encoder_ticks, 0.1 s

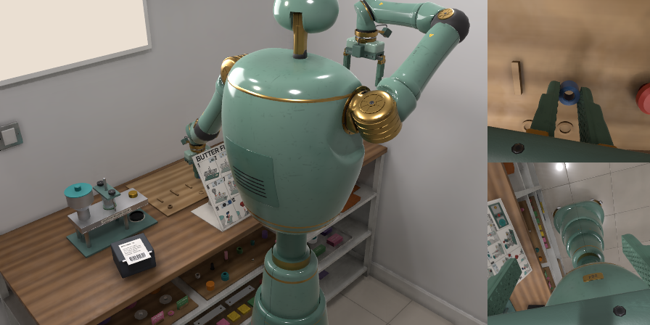R joints 124 8 -97 95 -90 103 -129, 348 26 582, 0 0 -100, 0 -100 0, 110. L joints -4 34 44 45 53 -82 44, 145 666 47, 0 1 -100, 98 -18 0, 21. Torso joints 568. Base. Camera -934 -829 1113, 58 65 -48, 73 -68 -3
3453,2142,942,3129,1023,3225,580,110,2000,2436,2548,2557,2647,1120,2550,21,568,0,0,2048

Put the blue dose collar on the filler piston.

3453,2142,942,3129,1023,3225,581,110,1894,2410,2628,2695,2715,1022,2587,15,568,0,0,2048
